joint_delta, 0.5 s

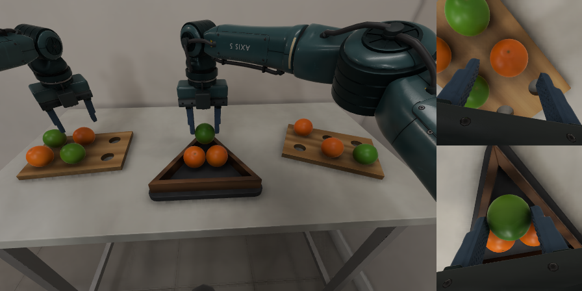R joints 108 -1 -108 50 -65 88 -132, 561 2 97, -1 0 -100, 0 -100 0, 52. L joints 108 35 -113 53 101 -83 56, 627 355 90, 14 10 -99, 64 -76 1, 71. Torso joints 263. Base. Head -4 38. Camera 116 -6 384, 79 -5 -61, -6 -100 0

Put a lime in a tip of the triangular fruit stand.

R474509492521486466509495 L465502504493489530498500 B500500500 E501500
